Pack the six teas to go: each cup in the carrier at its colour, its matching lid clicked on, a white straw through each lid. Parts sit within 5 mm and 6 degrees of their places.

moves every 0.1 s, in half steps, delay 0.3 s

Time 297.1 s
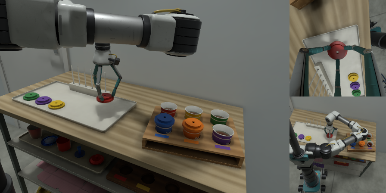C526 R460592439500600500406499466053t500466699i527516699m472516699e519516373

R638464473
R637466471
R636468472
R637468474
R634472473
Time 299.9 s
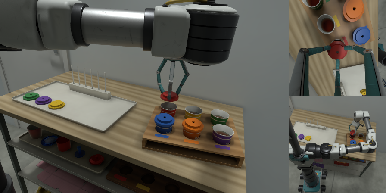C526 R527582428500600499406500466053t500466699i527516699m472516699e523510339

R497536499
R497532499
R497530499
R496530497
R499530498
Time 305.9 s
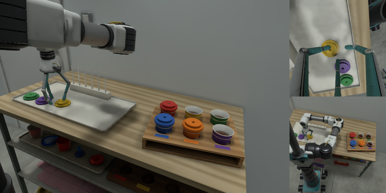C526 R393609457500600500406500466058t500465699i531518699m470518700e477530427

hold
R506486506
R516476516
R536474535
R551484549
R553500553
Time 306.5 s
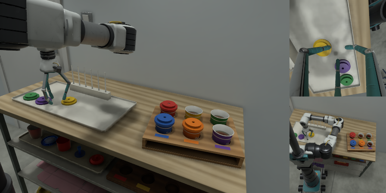C526 R394609457500600500406500466058t500465699i531518699m470518700e477529427

R544514546
R527518528
R512516514
hold
R500504500
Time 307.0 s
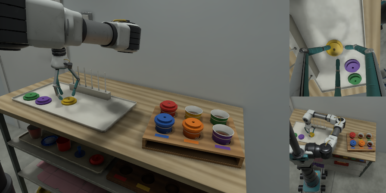C526 R402607466500600500406500466058t500465699i531518699m470518700e481527425

hold
hold
hold
hold
hold
R500510500
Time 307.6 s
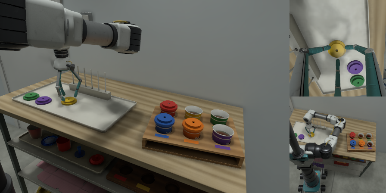C526 R404609468500600500406500466058t500465699i531518699m470518700e481528424

R502522503500502500500
R502528503
R501524502
hold
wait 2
Rt500502500i498499500m502498500
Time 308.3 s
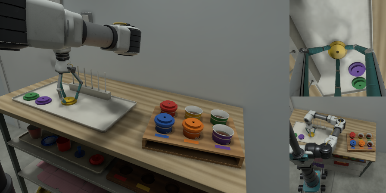C526 R405613468500600500406500467058t500465699i531518699m470518700e481530424

R497498499t500504500i496498500m504497500
Rt500504500
Rt500499500i496498500m500500501
Rt500502500i498499500m503498500
Rt500503499i497498499m504498499
R499498498
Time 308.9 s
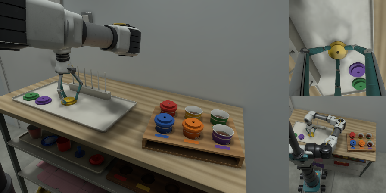C526 R405614468500600500406500467054t500466699i529517699m471517699e481530424

hold
Rt500502500
Rm503497499
hold
R497494499
R499478498
R506460494
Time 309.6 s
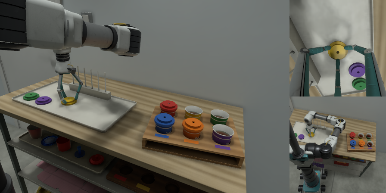C526 R405614468500600500406500467053t500467699i528516699m472517699e481530424

R533448486
R567442476
R598444466
R619448458m503499500
R629454455e596466405
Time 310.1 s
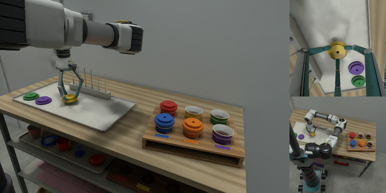C526 R407608467500600500406500467053t500466699i528516699m472516699e483528423

R634460452e592466395
R634462452
R634464452
R635466454
R636468451
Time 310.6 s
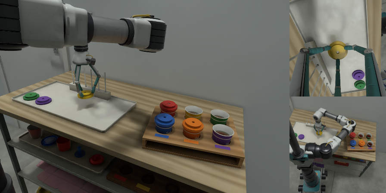C526 R432599459500600501406500467053t500467699i528516699m472517700e501522407

R636470453
R636470451
R636470451
R636470453
R638472452i497499500
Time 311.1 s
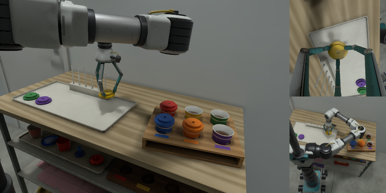C526 R460593451499600501406500467053t500467699i528516699m472517700e515517384

R636472453
R636472451
R636474451499500498500
R637474450
R638474452
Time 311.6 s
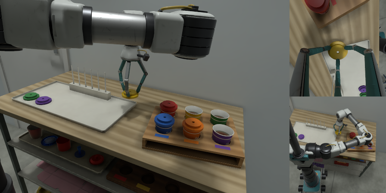C526 R488587442499600501406500467053t500467699i528517699m472517700e522514361

R638474452
R638474452
R638474452
R636476451
R634480452
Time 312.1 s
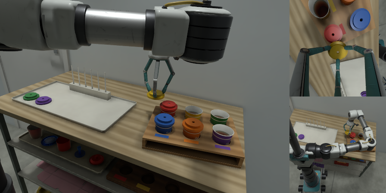C526 R516583433499600500406499467053t500467699i528517699m472517700e523511345

R626482454
R607490462
R582498470
R551506480
R524508489
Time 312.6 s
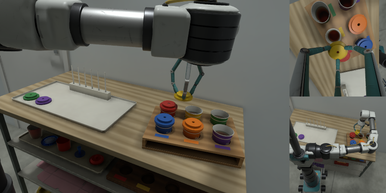C526 R543579424499600500406499467053t500467699i528517699m472517700e522510337

R507506496
R499502498
hold
hold
hold
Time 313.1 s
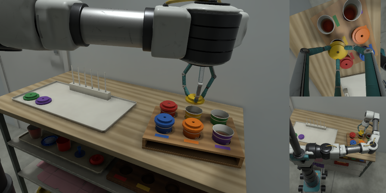C526 R552581421500600500406500467053t500467699i528517699m472517700e522510337

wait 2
R499514498
R501532497
R501546497
R501548497
R499542498
R499536498i496499499m504498499
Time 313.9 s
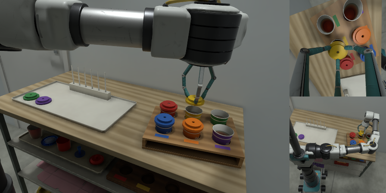C526 R552583421500600500406500467053t500467699i528517699m472517700e522510337

R497534499
R496532497
R496530497
R496530497
hold
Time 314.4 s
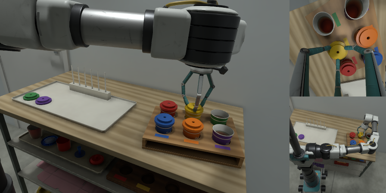C526 R553592421500600500406500467053t500467699i527517699m472517700e522511337

R499526498498498501500t500503500i497498501m503498500
R499512498
R499500498
R499496498
hold
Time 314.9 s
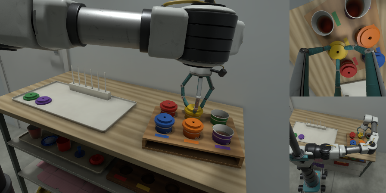C526 R553593421501600501406501467053t500466699i528516698m472516698e522511337

hold
hold
Rt500502500i498498500m503498500
R496496497t500501500i499499500m501499500
Rt500499500i501500500m499500500
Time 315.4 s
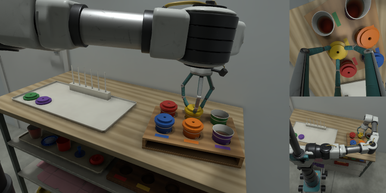C526 R553593421500600500406500466053t500467699i528517699m472517699e522511337

Ri501501500m499501500
Rt500498500i502501500m498501500
R496496500t500497500i503502500m498502500
Rt500494500i506503500m495503500
Ri506503500
Rt500497500
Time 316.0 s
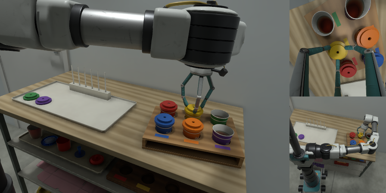C526 R553593421500600500406500466056t500465699i529517699m470517699e522511337

hold
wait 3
R493478499t500504500i497498500m503498500
R483460503t500505500i496497500m504498500
R449448511
R412452520t500503500i496498500m504498500
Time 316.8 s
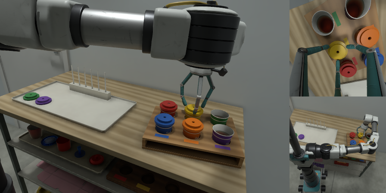C526 R553593421500600500406500466068t500460699i535521699m466520699e522511337

R380466528t500501500i499499500m501499500
R363478534
R355490536t500499500m499500500
R351498538
R351504538
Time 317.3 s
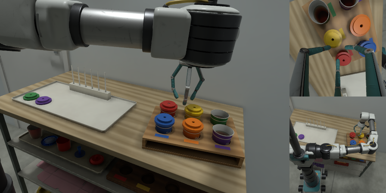C526 R539585425500600500406500466057t500465700i530517699m470517699e522510336

R349508537
R350510536e503508558
R350510536e501508566
R353512537e498510574
R353514537e495518581
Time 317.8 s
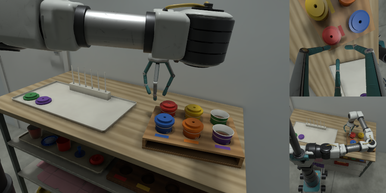C526 R513585431501600500406501466058t500464699i530517699m470517699e523512343

R352516535
R352516535
R350518536
R353518537
R353518537
